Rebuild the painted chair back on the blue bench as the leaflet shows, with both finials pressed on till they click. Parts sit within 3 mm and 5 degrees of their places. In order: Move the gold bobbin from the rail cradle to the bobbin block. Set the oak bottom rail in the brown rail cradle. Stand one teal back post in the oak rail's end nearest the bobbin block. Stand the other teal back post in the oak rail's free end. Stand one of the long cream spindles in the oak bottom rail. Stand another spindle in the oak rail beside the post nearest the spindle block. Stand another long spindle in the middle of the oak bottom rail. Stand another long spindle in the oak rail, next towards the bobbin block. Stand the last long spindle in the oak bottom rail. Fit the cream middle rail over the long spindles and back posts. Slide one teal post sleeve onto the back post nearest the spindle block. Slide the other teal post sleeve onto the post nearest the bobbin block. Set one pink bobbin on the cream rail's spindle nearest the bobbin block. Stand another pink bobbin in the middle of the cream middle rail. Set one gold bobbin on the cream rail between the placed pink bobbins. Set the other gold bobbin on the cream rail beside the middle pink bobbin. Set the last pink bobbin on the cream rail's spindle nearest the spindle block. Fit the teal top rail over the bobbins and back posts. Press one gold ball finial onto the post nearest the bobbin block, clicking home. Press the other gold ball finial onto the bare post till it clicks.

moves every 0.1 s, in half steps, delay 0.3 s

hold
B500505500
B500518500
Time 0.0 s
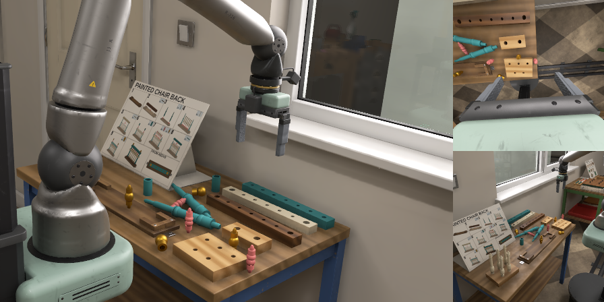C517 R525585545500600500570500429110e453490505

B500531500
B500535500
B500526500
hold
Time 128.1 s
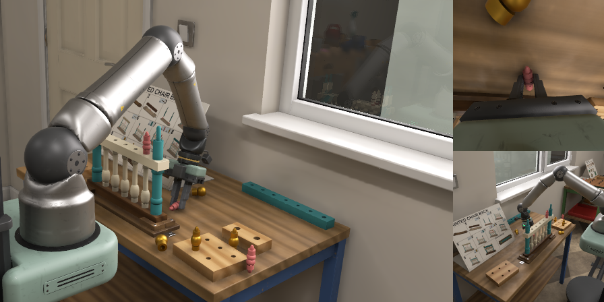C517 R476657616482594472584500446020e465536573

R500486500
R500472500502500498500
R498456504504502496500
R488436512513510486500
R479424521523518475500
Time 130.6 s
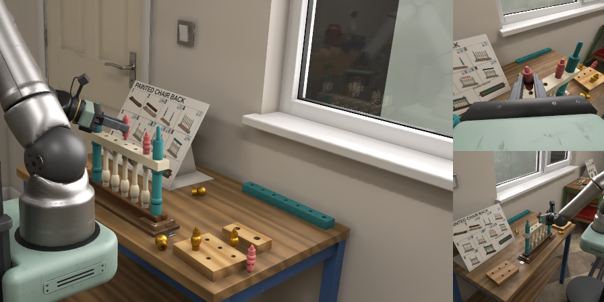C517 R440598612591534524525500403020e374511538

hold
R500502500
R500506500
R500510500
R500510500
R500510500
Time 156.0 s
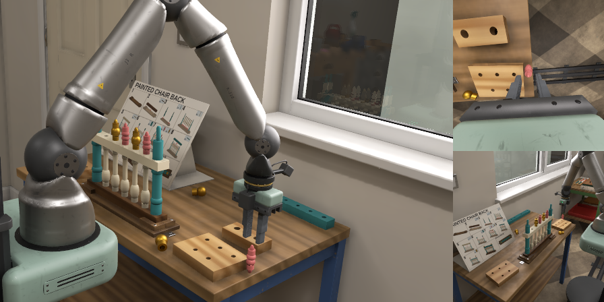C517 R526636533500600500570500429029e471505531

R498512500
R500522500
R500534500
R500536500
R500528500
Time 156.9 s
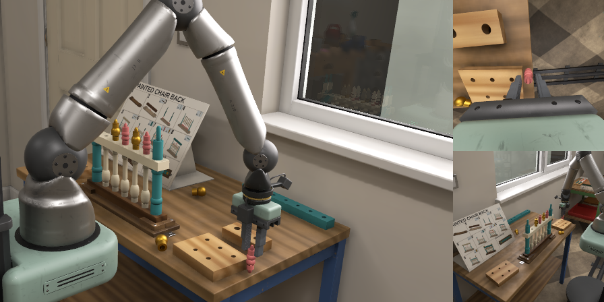C517 R526645533500600500570500429029e477509532

hold
hold
hold
R500500500
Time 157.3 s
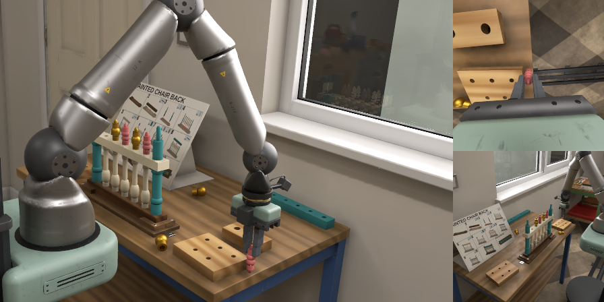C517 R526646533500600500570500429016e478510533

R500494500
R500488500
R498474502
R496458506
R485440519
R470430539
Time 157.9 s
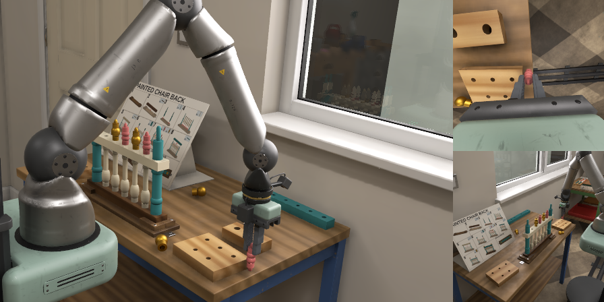C517 R525644533500600500570500429016e477509532

R456436556
R447446570502500502500
R443456576502502502500
R439462578502502500500
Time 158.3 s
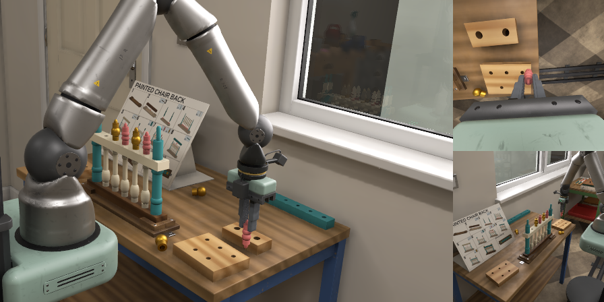C517 R521630539501600500570500429016e466502532

R439466580502504500500
R439466582502506500500
R439468582502506502500
R437470580504508502500
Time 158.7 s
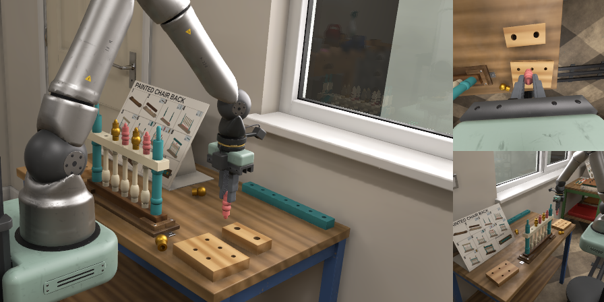C517 R508621556500600502569501428016e452497532

R437470580504508500500
R437470580502508500500e462496508
R437468580500508500500
R435470577500506502500
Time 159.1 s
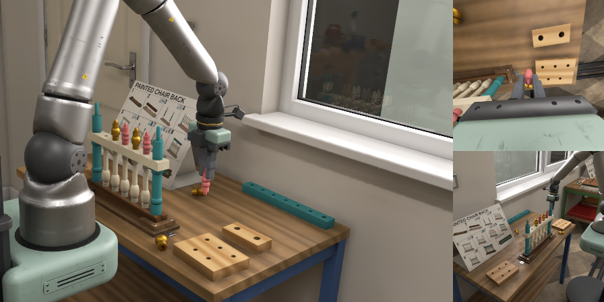C517 R494614574500600503565502424016e442494532

R435468575500506502500
R435468575500506500500
R433468575500506500500
R431466573500506500500
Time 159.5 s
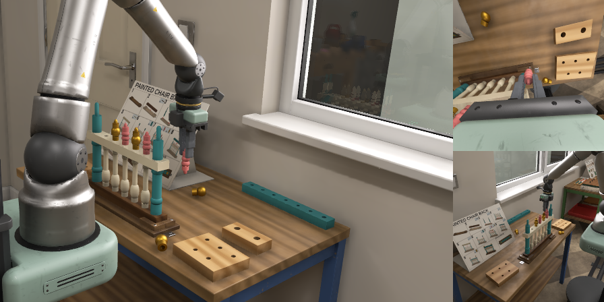C517 R480607591500600503561503421016e435493534

R429466571500506500500
R427468569498506502500
R425468565498506502500
R422470561498506500500
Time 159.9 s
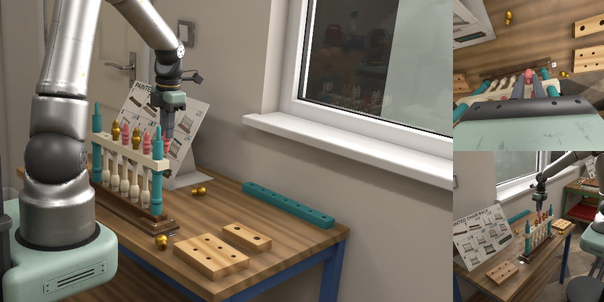C517 R465599608501600503557502418016e430494537

R416472555498506500500
R412476551498506500500
R406486536500504500500
R401498524500504500500e462508508
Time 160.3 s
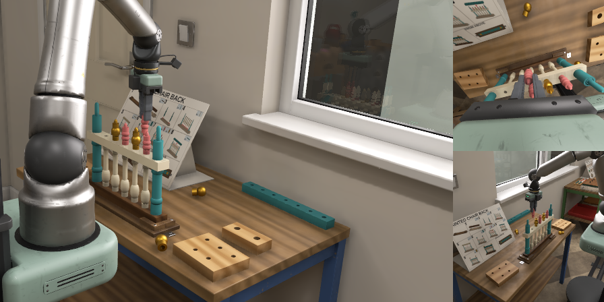C517 R448592622500600501553501415016e425496542

R418514509
R440528498
R470526495500500502500
R488518498
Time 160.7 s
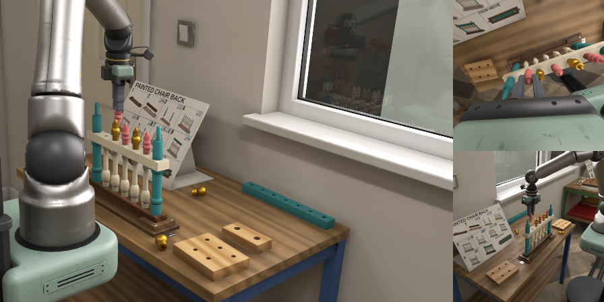C517 R428590629501600500550500413016e417498545

R498510498
hold
hold
hold
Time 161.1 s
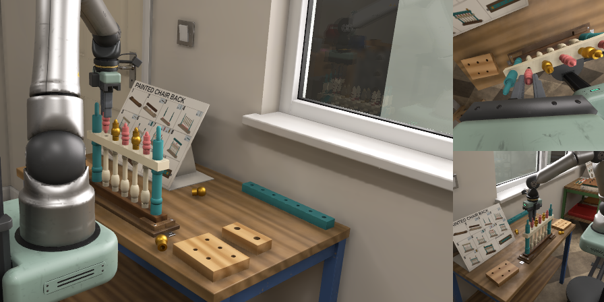C517 R422595628500600500549500413016e414499546

R502504502
R502510502
R502512500
R500510500
R500510500
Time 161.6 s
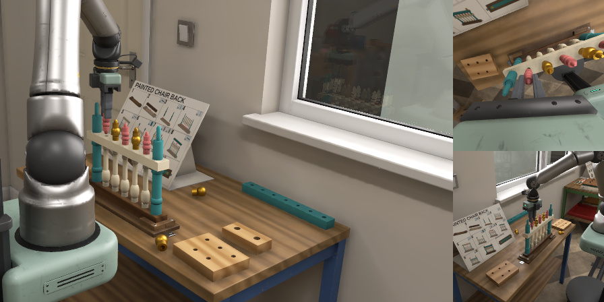C517 R422596629500600500549500413016e415499547

R500512500
R500510500
R500510500
hold
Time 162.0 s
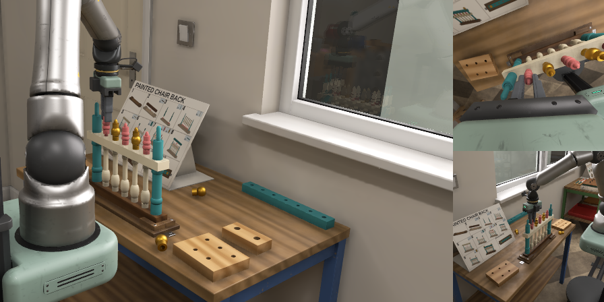C517 R422598628500600500550500413016e414500548

hold
R500502500500500500510
hold
hold
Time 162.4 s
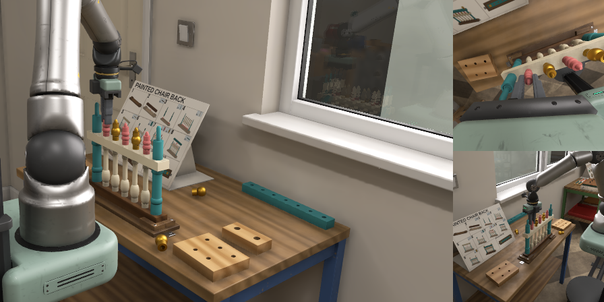C517 R422600629500600500550500413016e414500548

hold
R500498500
R500490500
R500480500
R500470500
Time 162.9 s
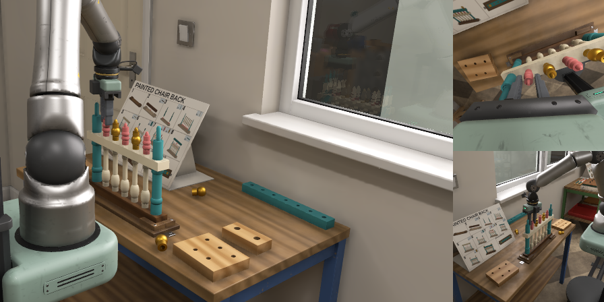C517 R422600629500600500550500413026e414500548

R504462500500502500525
R530466503
R560476506500504500500
R586496507502512500500
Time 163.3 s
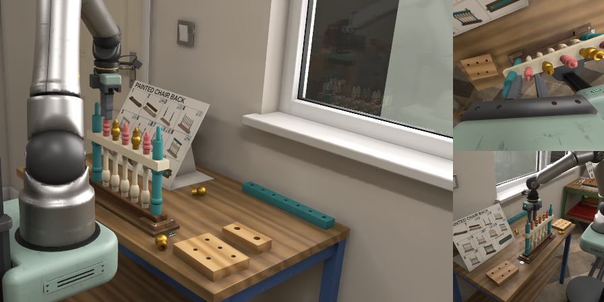C517 R422595628500600500549500413026e415499547

R600512504504518500500
R604528500504526502500
R602538496504532502500
R598548494506534500500
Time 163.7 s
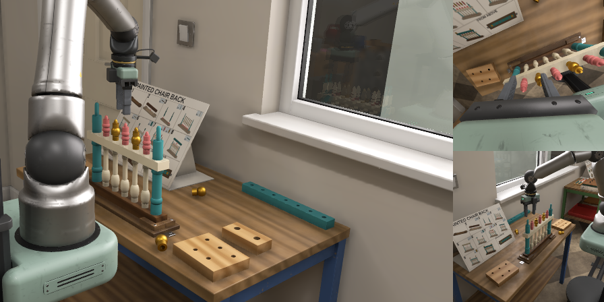C517 R436592630500600501543501410051e418499546

R596554492506534498500
R592558490506534498500
R590560490506534498500
R590562490506534498500
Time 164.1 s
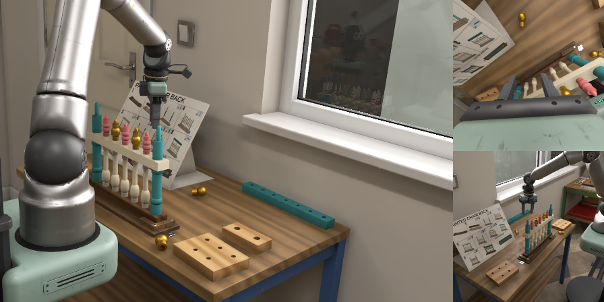C517 R459601628499600505521505402051e425501551

R588564490506534498500e531530537
R588562490508534498500e535534537
R590560492508532498500
R592560494506532498500
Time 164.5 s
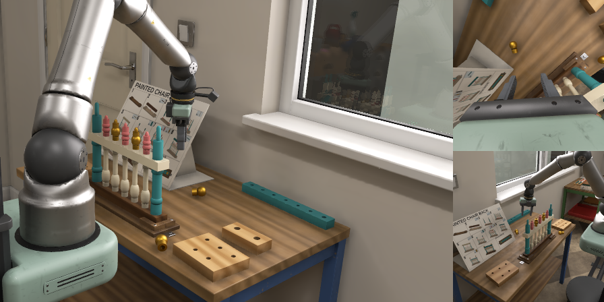C517 R479614626502600509495509401051e432506558

R592558496506532498500
R594554498508534498500
R598550500508534498500
R600544504506532496500
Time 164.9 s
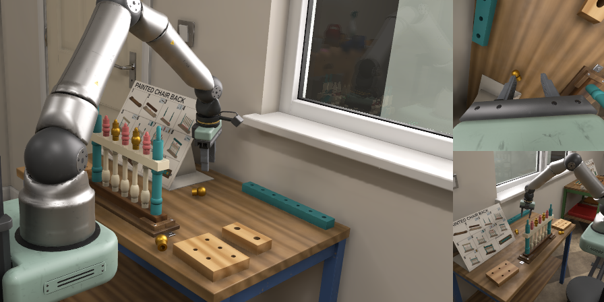C517 R499628624506599513470514406051e441515566

R602540506506532496500
R606532510506532496500
R608526512506532496500
R605520518506528496500
